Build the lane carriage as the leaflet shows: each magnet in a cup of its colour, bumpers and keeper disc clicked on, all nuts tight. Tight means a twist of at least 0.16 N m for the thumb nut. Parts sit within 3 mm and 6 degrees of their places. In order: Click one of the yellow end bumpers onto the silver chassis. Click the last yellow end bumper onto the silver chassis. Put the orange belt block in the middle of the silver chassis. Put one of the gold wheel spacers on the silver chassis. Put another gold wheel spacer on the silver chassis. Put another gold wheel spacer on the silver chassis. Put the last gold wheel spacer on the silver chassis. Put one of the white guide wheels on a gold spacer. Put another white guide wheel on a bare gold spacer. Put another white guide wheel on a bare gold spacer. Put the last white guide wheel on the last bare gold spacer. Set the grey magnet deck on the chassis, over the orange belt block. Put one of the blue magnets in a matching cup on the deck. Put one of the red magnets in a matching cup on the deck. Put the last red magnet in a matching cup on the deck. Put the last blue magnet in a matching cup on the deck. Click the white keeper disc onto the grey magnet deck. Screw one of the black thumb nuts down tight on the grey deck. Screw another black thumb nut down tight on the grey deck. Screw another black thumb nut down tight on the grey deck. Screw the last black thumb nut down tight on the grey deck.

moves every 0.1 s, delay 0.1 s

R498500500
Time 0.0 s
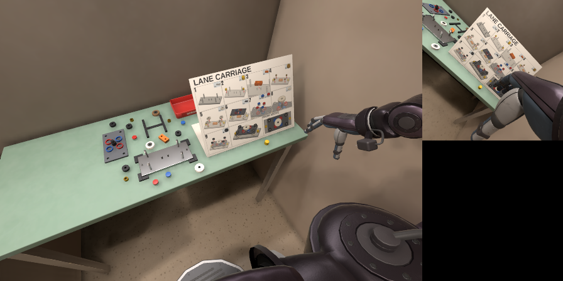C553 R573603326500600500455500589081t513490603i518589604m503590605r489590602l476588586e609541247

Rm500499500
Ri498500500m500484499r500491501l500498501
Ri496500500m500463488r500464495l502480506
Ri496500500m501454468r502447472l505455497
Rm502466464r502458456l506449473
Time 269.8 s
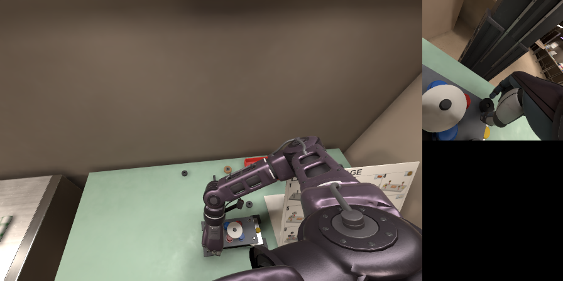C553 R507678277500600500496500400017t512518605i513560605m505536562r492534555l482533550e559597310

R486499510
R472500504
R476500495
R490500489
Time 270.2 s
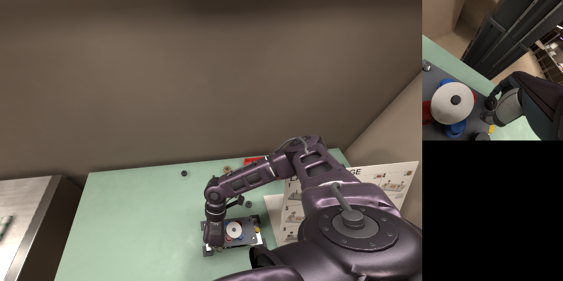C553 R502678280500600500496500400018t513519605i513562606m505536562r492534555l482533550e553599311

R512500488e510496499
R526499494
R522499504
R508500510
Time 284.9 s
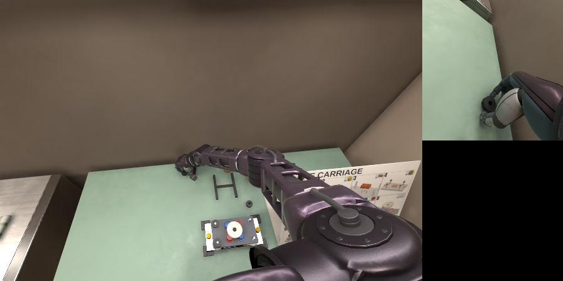C553 R469688349501600500408501539018t513518604i513560605m505537563r492534555l482533550e533607307

Rt500503500i500496500
Rt500503500i500496500
Ri500496500
Rt500503500i500498500
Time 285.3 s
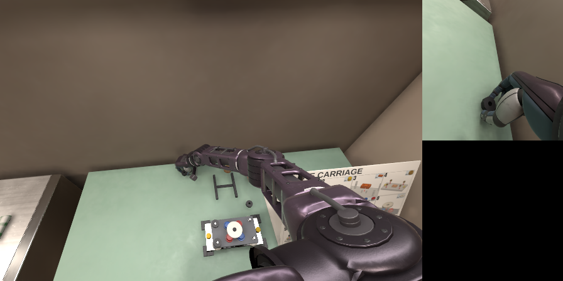C553 R469688349501600500408501539013t513521604i513557605m505537563r492534555l482533550e533607307

R500497499i500497499
R500484499500503500500t500507499i501493498m500500498r500500498l500500499
R502468498500507500500t500511498i501489497m500500497l500500498
R509454498500511500500r500500498
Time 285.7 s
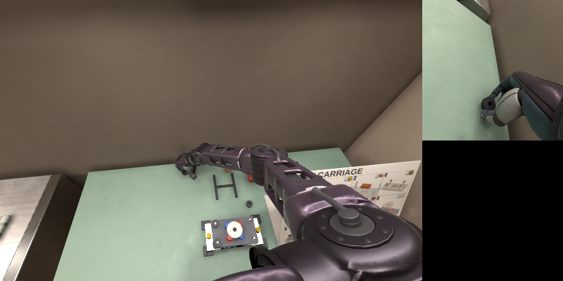C553 R469684349501600500409501542012t513521604i513555605m505537561r492534554l482533549e535606308

R519449500500515500500t501511497i502488497m500500497r500500498l501500498
R534458501500517500500t501512497i502488497r500500498l501500498
R548472501500517500500m500500497r500500498e550487493
R556486500500517500500t501511497r500500498l500500498e549487488
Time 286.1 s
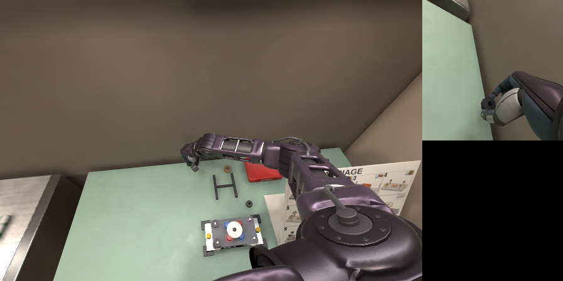C553 R479667350501600500420500559011t513522604i513555605m505537558r492534552l483533547e552601309

R556495500500516500500
R549499500500514500500m500500498r500500498l500500498
R538500500500510500500
R521500500500506500500
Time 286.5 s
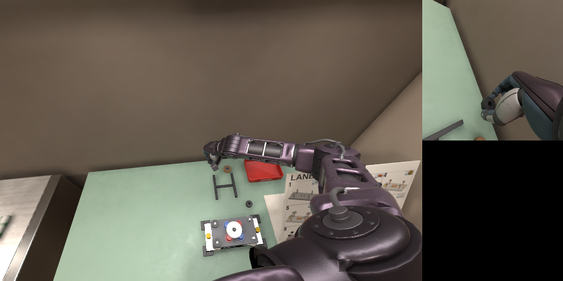C553 R500664351500600500434500575011t513522604i513555605m505537555r492534549l482533545e569597304

Rm500500498r500501498l500501499
R500500500
hold
hold
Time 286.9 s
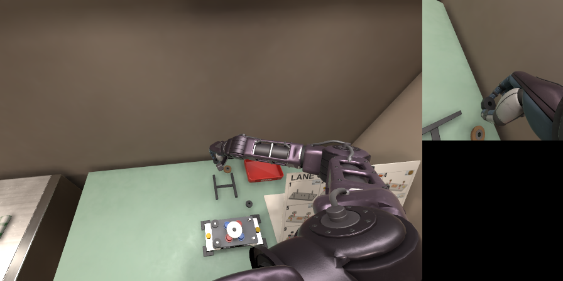C553 R503665351500600500436500577011t513522604i513555605m505537553r492535548l482534543e573595302

B499503498
Rm500501499r499501499l500501499 B498511492
B496523483
B494535475
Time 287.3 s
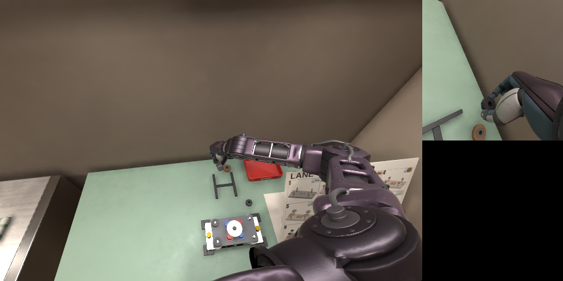C553 R503665350500600500436500577011t513522604i513555605m505537553r492535547l482535543e572595303

B492545468
B491554462
B491559458
B491562455
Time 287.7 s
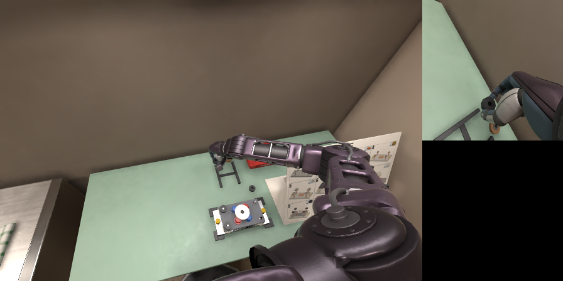C553 R503665351500600500436500577012t513522604i513555605m505538552r491536547l482535542e573596306

B490563455
B490562456
B491557459
B493549465
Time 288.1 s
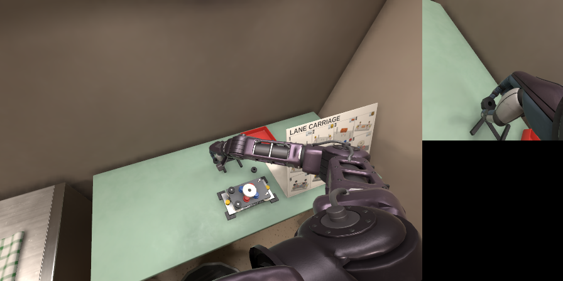C553 R504664351500600501436500577012t513522604i513555605m505538552r491536547l482535542e573596303

B494540472
B495530478
B496518487
hold
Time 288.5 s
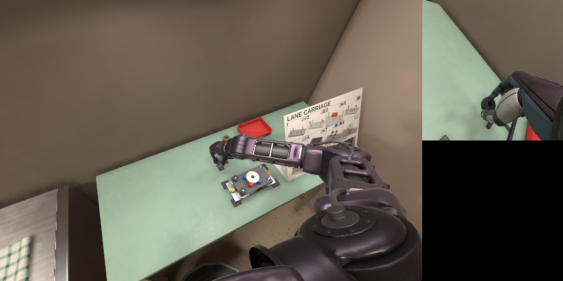C553 R504665351500600501436500577012t513522604i513555605m505538552r491536547l482535542e575595304

hold
hold
hold
hold
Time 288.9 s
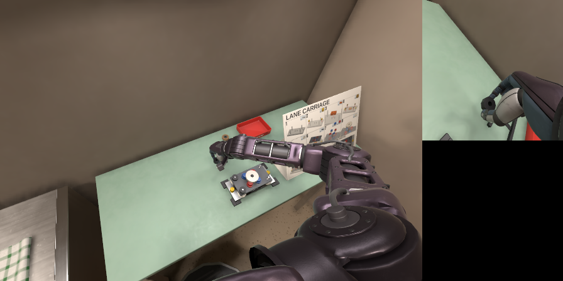C553 R503665351500600500436500577012t513522604i513555605m505538552r491536547l482535542e573595302

hold
hold
hold
R513500497
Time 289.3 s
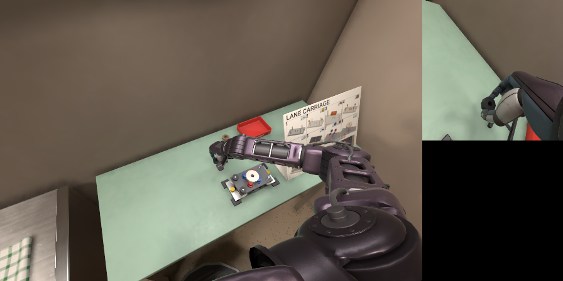C553 R503665351500600500436500577012t513522604i513555605m505538552r491536547l482535542e573595302

R526500493500501500500
R539499489
R546499488500501500500
R550500487500501500500
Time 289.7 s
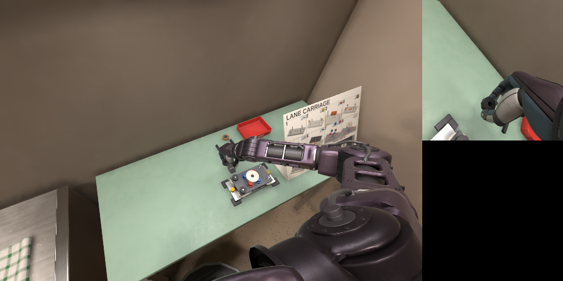C553 R515665348500600500437500578012t513522604i513555605m505538552r491536547l482535542e580592300

R551500487500501500500
R551500487499501500500t502512497i501489497r500501500
R551500487499502500500
R550502488
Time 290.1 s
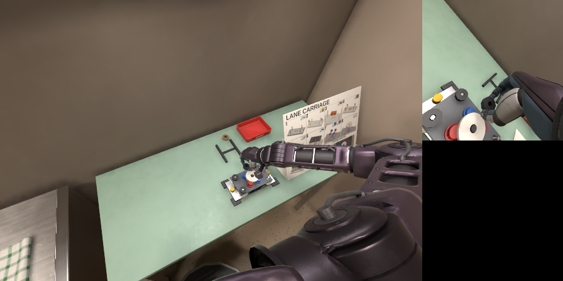C553 R538665343500600500439500579012t514522604i513555605m505538552r491536547l482535542e593579292

R548505488500501500500
R539511490500501500500
R529515492
R517517495500501499500
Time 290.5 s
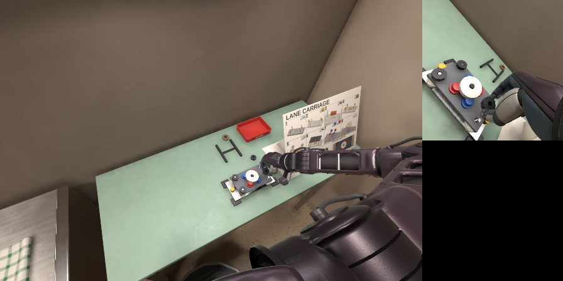C553 R554668340499600500440500580011t514522604i512555605m505538552r491536547l482535542e597574289

R508515498
R502510499
hold
hold
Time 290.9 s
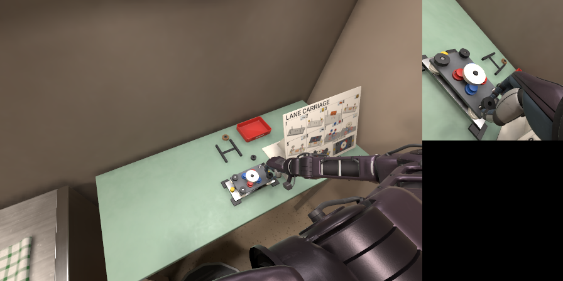C553 R557673339500600500440500580011t514522604i512555605m505538552r491536547l482535542e597577287

Rt500511497
hold
hold
R499500500
R499502500500503500500
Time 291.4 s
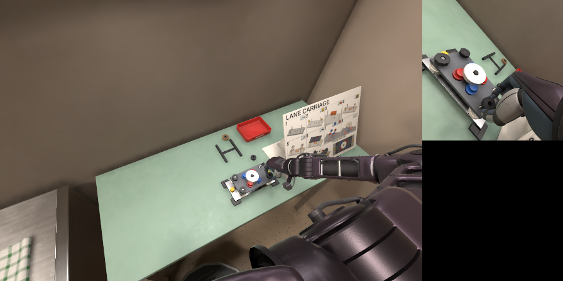C553 R557673339500600500440500580011t514522604i512555605m505538552r491536547l482535542e597577287

R499504500500510500500
R499505499500515500500
R499505499500516500500
R499505499500517500500
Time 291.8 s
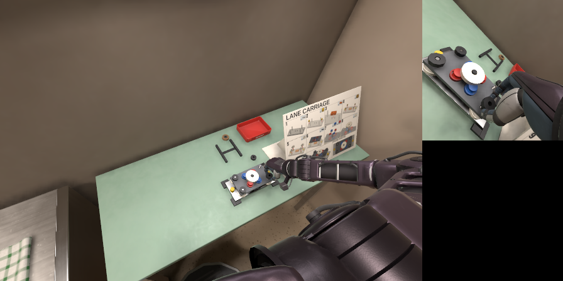C553 R557675339500600500452500588011t514522604i512555605m505538552r491536547l482535542e597583283

R499505500501517500500
R500504500501513500500t499511497
hold
R499500500500502499500
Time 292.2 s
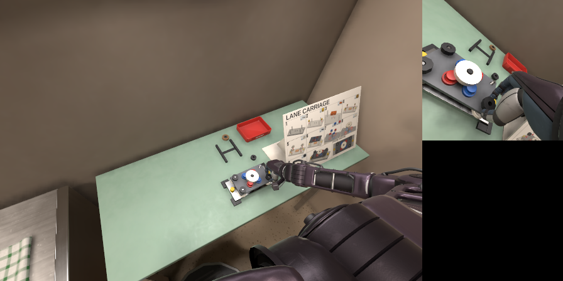C553 R557677339499600500471500596012t513522604i513555605m505538552r491536547l482535542e597588279

hold
hold
R505501501t500509498i501491498
R509501502t500503499i500497499
